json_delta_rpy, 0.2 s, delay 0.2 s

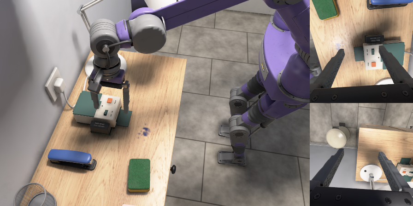R 408 65 292, 0 0 -100, 0 100 0, 80. L 579 447 154, 3 15 -99, 100 0 3, 80. Camera 373 865 805, 10 -57 -82, -98 -18 0

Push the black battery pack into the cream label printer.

{"left": {"position": {"x": -0.1, "y": 0.0, "z": 0.0}}}
